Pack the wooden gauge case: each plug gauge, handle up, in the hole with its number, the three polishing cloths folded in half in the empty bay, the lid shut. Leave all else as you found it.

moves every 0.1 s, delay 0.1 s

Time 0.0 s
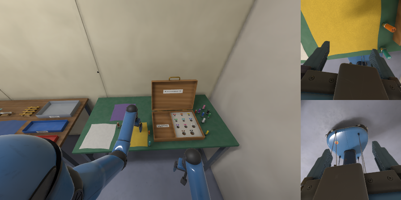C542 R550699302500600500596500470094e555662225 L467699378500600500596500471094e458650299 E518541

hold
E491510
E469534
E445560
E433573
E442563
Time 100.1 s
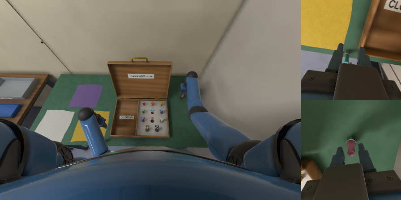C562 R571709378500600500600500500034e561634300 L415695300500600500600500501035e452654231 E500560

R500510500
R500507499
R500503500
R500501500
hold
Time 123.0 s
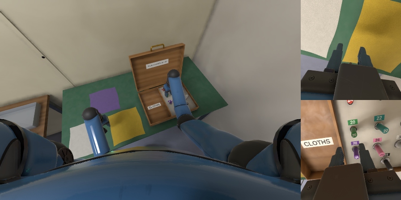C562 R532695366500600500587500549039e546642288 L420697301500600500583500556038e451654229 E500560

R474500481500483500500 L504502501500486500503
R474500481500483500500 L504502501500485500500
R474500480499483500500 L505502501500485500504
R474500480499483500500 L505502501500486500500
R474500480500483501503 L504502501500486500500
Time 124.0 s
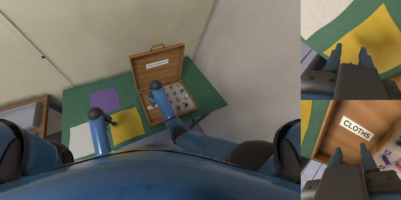C562 R503695344501600500538500593044e539648274 L425700303500600500540500592042e451654228 E500560

R474500481500483501500 L503503501500486500500
R474500480500482501500 L503503501500485500500
R474500480500483500500 L503503500500485500500
R474501481500483500500 L503503500500486500500
R475503481500483500500 L503504501500486500500
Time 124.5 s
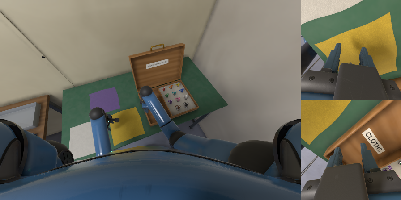C562 R490695334500600500508500600044e535649269 L426702303499600500515501599045e450654228 E500560

R476506482499483500500 L504508501500485500500
R476508484499483501500 L504512502501485500500
R477511485500483501500 L503515501500486500500
R478514486500483500500 L502516500500486500500
R481517487500484500500 L501516500500485500500
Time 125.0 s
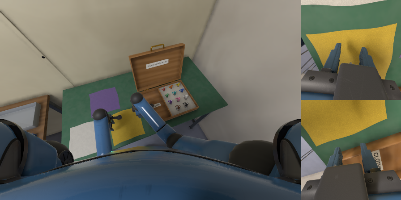C562 R477701325501600500476501597044e531649267 L428709304499600499487500599045e450654227 E500560

R484520489500486501500 L501516500500485499500
R490527492500491501500 L500515500501487500500
R495531496 L500513500501489500500
R498527498500500500500 L501510500500492500500
R500518500 L500506500500495500500
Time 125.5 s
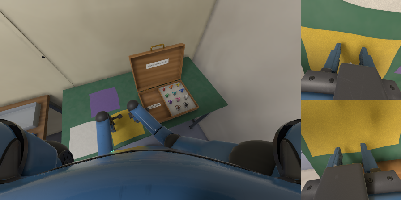C562 R472716321501600500462501593044e529648266 L428717304500600500464500593045e450654227 E500560

R500509501 L500503500500497500500
L500501500
hold
hold
R501503500 L500502500
R501506500 L500505500
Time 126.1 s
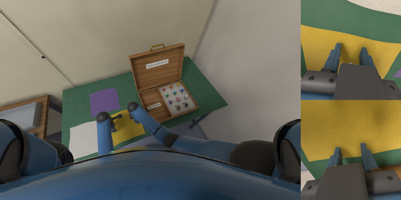C562 R472718322500600500463500593044e529648267 L428718304500600500462500593045e450654227 E500560

R500506501 L500507500
R499506501 L500507500
L500504500501500500500
hold
hold
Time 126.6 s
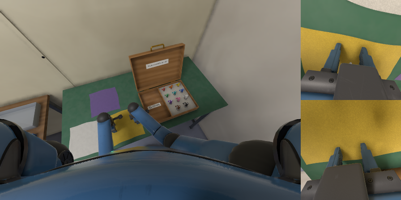C562 R472720322500600500463500593044e528648267 L428721304500600500462500593045e450654227 E500560

hold
hold
R500501500
R500502500 L500501500
R500502500 L500502500
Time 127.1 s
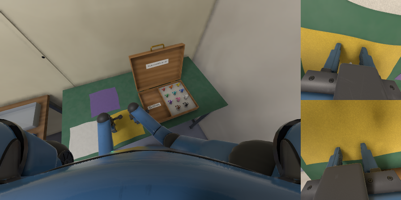C562 R472721322500600500463500593044e528648267 L428721304500600500462500593045e450654227 E500560

hold
R500502500 L500501500
R500503500 L500502501
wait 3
R500503500500499500494 L500502500500500500493
R500502500
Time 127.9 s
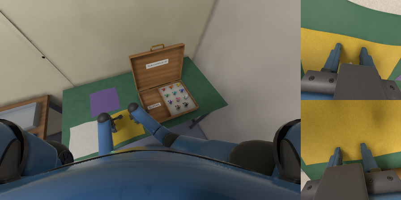C561 R472721322500600500462500593044e528648268 L428721304500600500462500593045e450654228 E500560

hold
hold
R500503500 L500502501
hold
R500502500500500500494 L500502501500500500495
hold
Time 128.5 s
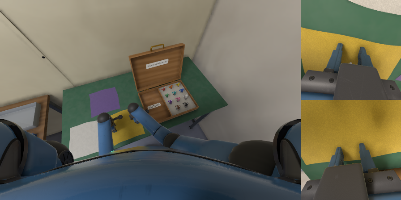C561 R472721322500600500462500592033e528648268 L428721304500600500462500593034e450654228 E500560

hold
hold
R500503500500500500495 L500502501500500499495
hold
hold
L500503500
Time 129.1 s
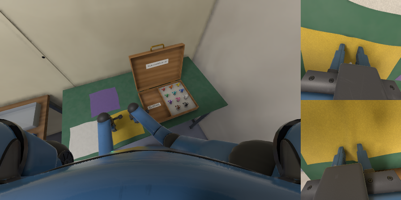C561 R472721322500600500462500592029e528648268 L428721304500600500462500593029e450654228 E500560

R500502501500500500494 L500503500500500500494
L500502500
hold
hold
R501503500500500500495 L500502500500501500495
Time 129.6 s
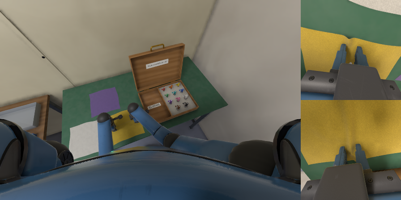C562 R472721322500600500462500592019e528648267 L428721304500600500462500593019e450654228 E500560

hold
L500503500500500500500
hold
R501503500500500500494 L500502500500500500494
hold
hold
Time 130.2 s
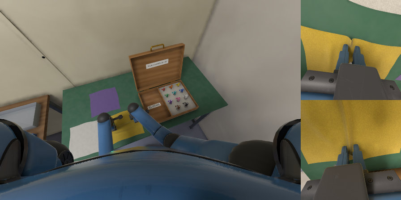C562 R472721322500600501462499592013e528648267 L428721304500600500462500593014e450654228 E500560

hold
R500503501499500500496 L500503501500500500495
hold
R501502500 L499502500
R501503500
R501503500500500500497 L500502500500500500497
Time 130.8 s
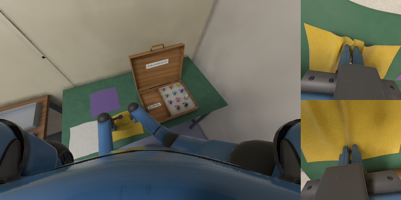C562 R472721322500600500462500592009e528648268 L428721304500600500462500593009e450654227 E500560

hold
R501503500500500500503 L499502500500500500504
hold
R501504500500501499495 L500503500499500500495
hold
L499502500
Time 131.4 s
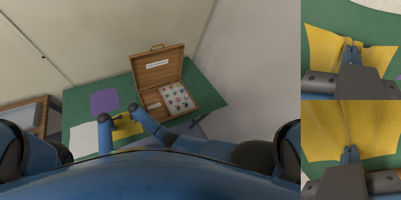C561 R472721322500600500462500593004e528648268 L428721304500600500462500593003e450654228 E500560

R501503500
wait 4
R501501500 L499500500
R501495500e501491500 L499494500e500491499
R501487500e500483500 L500486500e500483499
R501483500500500500500e500480500 L500483499e500480499
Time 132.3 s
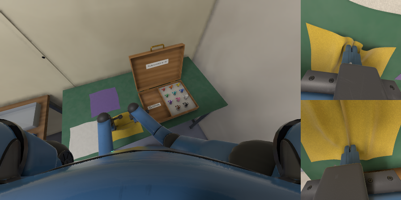C562 R472721322500600500462500593002e529647267 L428721304500600500462500593002e450653227 E500560

R501486500e500486500 L500487499e500485499
L500493499
L499498500
hold
hold
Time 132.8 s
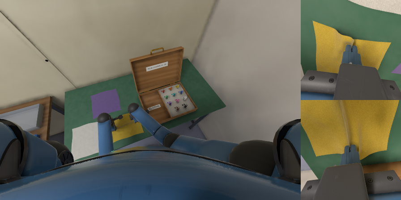C562 R472722322500600500462500593002e528648267 L428721304500600500462500593002e450654227 E500560

hold
hold
R501496499 L500497499
R501493500 L500494500
R501490500 L500490500
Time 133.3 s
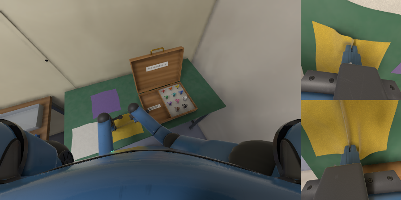C562 R472721322500600500462500593002e529648267 L428721304500600500462500593002e450654227 E500560

R501488500 L499487500
R500485500 L499484500
R500482500 L500482499
R501481500 L500482499
R501482500 L499482500
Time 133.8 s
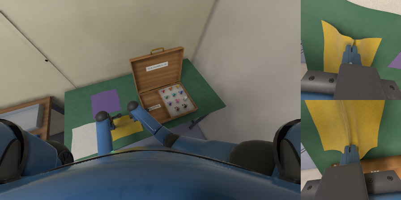C562 R472712322500600500462500593002e530648266 L428713304500600500462500593002e450654227 E500560

R501482500 L499481500
R501482500 L500481500
R500482500 L500482500
R500482500 L499482500
R500481500 L499481500
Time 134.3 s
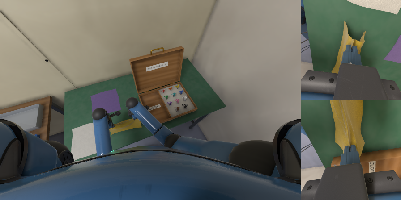C562 R472701322500600500462500593002e529648266 L428702304500600500462500593002e450654228 E500560

R501481500 L499481500
R501482500 L500482499
R500482500 L500482499
R500484501 L500483500
R501486501 L499486500
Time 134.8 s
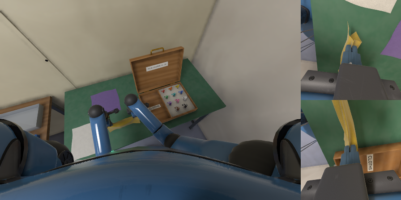C562 R472692322500600500462500593002e528648267 L428692304500600500462500593002e449654230 E500560

R501489500 L499490500
R500493500 L499493500
R500496500 L500496499
hold
hold
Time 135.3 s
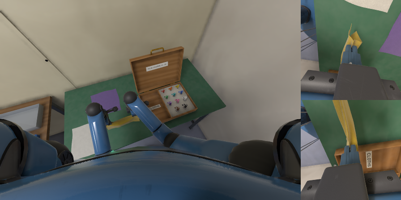C562 R472688322500600500462500593002e528648268 L428688304500600500462500593002e449654231 E500560

L499500500
hold
hold
hold
hold
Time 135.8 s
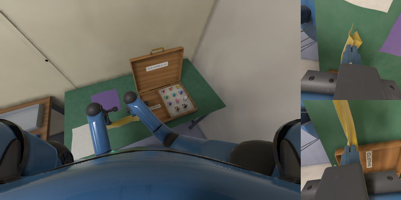C562 R472688322500600500462500593002e528648268 L428688304500600500462500593002e449654231 E500560

hold
hold
hold
hold
hold
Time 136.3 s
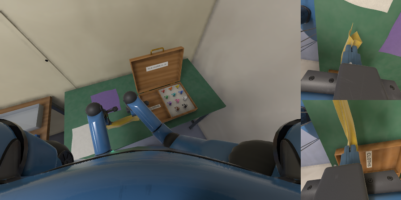C562 R472688322500600500462500593002e528648268 L428688304500600500462500593002e449654231 E500560

hold
R504500501501501500500 L502500503501502501500
R507500501501503500500 L504499507501504501500
R511499500502507500500 L506498512502507501500
R514499500503510501500 L509498516502509501500
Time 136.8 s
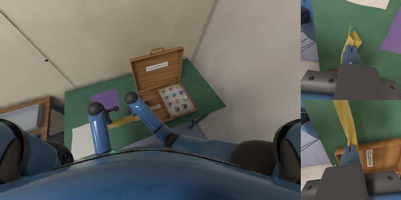C562 R475688322500600502468498595002e530649266 L430688307499600502468498595002e449655232 E500560

R517499501503512501500 L512498520503512501500
R519498501504514500500 L513498523504514501500
R519497500504515500500 L514498524504515501500
R518497500504514500500 L515497524504515501500
R517498501503514499500 L515497524504514500500
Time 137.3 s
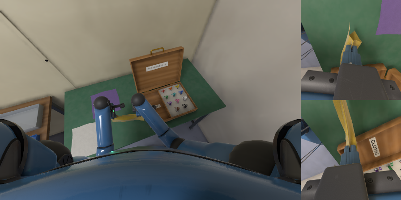C562 R485686322499600510495490599002e537651261 L438686320499600509496491599002e446655239 E500560

R516498500503514499500 L516498524504514500500
R516497501504514499500 L517498525504515500500
R516498501504515499500 L518497525504515499500
R516498501504515499500 L520497525505514499500
R516498501504514499500 L521498525505514499500
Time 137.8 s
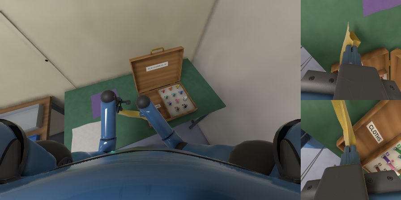C562 R494685323504599516523483596002e541653257 L448685334503599516522484596002e446655248 E500560

R515498502504514499500 L522498525505515499500
R515498503504514498500 L523498526504515499500
R515498503504514498500 L524498526504514498500
R515499504503514498500 L524498525504514498500
R514499504503514497500 L525498525505515498500
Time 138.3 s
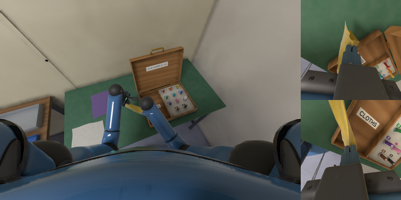C562 R502684325512597521547476585002e544654255 L460684347511597521547476585002e447653259 E500560

R514498504504514497500 L526498525504515497500
R513498504504514497500 L526498524504514497500
R512498504503514497500 L527498524504514497500
R512498505503514497500 L528498524504515497500
R511498506503514497500 L528498523504515497500
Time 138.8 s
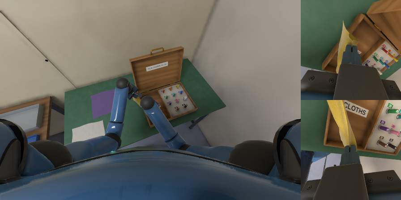C562 R509684328523595523566468568002e543654255 L475683361522595523566468568002e450650270 E500560

R511498506503514497500 L528498523504514497500
R512498507502514497500 L529498522503514497500
R513499507502513497500 L529498520503513497500
R514499507502511497500 L530498519503511497500
R517498508501509497500 L530498517502509497500
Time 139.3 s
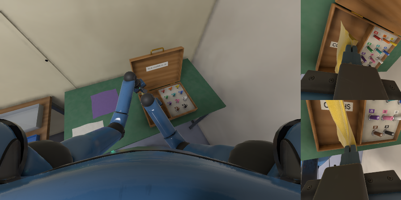C562 R515683331532592521577462551002e542653258 L489683371532592521578462550002e455645282 E500560

R521499509501507498500 L530498515501507498500
R523500508501505499500 L531499514501505498500
R525500508501504498500 L532499513502504498500
R525499509501504498500 L530499512502504499500
R525499509500504499500 L530499512501504499500
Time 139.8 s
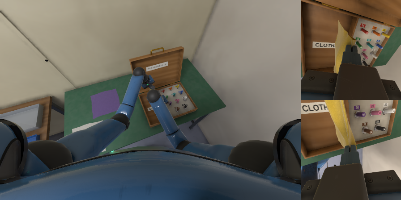C562 R527683337537591519581459542002e544653260 L506683379537591519581459541002e461638291 E500560

R525500509500504499500 L530500512501504499500
R524500509501504498500 L530500512501504499500
R522500508501503498500 L527499511501503499500
R519499507500503499500 L523498510501502499500
R515499505 L517499507500502499500
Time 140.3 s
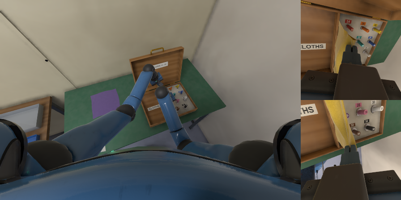C562 R540683342540590517583457536002e546653261 L521683385539590517583457536002e469629300 E500560

R510499503500502499500 L511499504500502499500
R504500501 L506499502
L501499501501500500500
hold
hold
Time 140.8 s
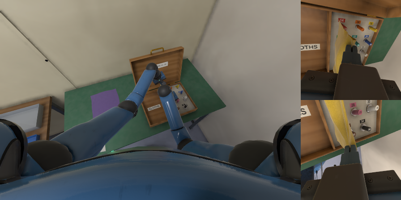C562 R543683343541590516583456535002e546653262 L525683386541590517583456534002e471627302 E500560

hold
hold
L500500500
hold
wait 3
R500501499501500500500 L500502500
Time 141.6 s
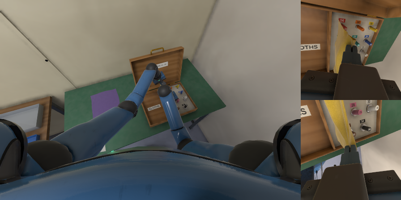C562 R542683343541590516583456535002e546653262 L524683386540590517583456534002e471627302 E500560

R499504499 L499505499
R498507499 L498507499
R497510498 L497510499500500500500
R495512497 L495512498
R494512497 L494513498
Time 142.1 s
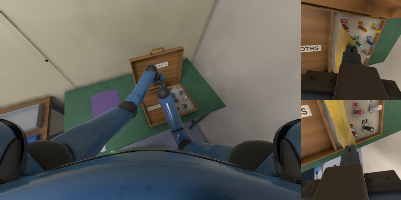C562 R541688342541590517583456534002e547653260 L523688386540590516583456534002e470628302 E500560

R492511496 L492512497
R490509495 L490509496
R488508495 L488507495
R487507494 L487507495
R487507494 L487507495
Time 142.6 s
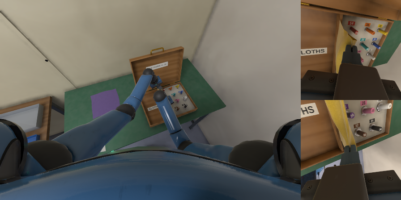C562 R535693340541590517583456534002e546653259 L518693383540590517583456534002e467632299 E500560

R488507495 L487507495
R488507495 L487507495
R487507495 L488507495
R488508494500500501500 L488509495500500501500
R489509495500500502500 L489509496
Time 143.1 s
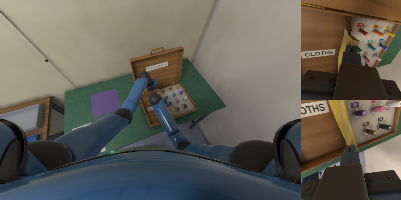C562 R528697337540590517583456534002e545653258 L511697380540590517583457534002e463636295 E500560

R490510495499501502500 L489510496499500502500
R489510495 L489510496
R489510495499500501500 L489510496500500502500
R489510496499500502500 L489510496500500502500
R489510495499500502500 L489510496499500502500
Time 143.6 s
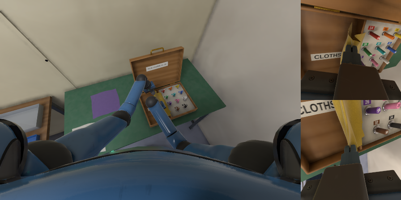C562 R522703334537592515585460534002e544653258 L504703378537592515585460535002e461638293 E500560

R490510495499500502500 L489510496499500502500
R490510496499500503500 L489510496500500502500
R490510496499500503500 L490510496500500503500
R490510495499500503500 L490510496499500503500
R489511495499500503500 L490511496499500503500
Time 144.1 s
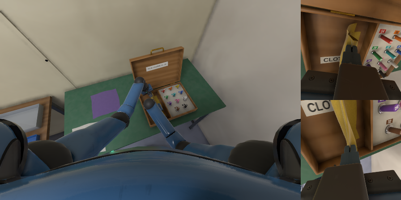C562 R517708332533593514586464535002e543653258 L499709376533593514586464535002e459639292 E500560

R490511495499500503500 L489511496499500504500
R490510496499500504500 L489510496499500504500
R490510495498500504500 L489510496498500503500
R490511495498500504500 L489511496498500504500
R489511496498500505500 L490510496499500505500
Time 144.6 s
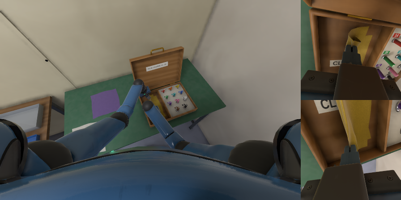C562 R510715330526596511589472536002e542653259 L492715373526596510589472537002e459639292 E500560

R490510495498500505500 L490511496499500505500
R490510495498500505500 L489511496498500506500
R490511495497500506500 L490510496498500506500
R491510496498500505500 L491508497498500505500
R493508496498500504500 L492508497499500504500
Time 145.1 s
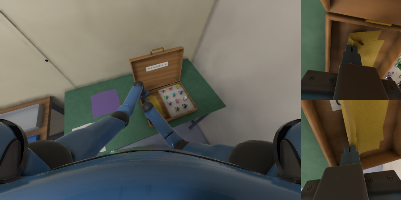C562 R505721328518598508591481537002e542653259 L488721371517598507591481537002e459638293 E500560

R494506497498500504500 L494506498499500503500
R496504498 L496504499499500503500
L498501500
hold
hold
R501500500500500501516 L501500500500500500516
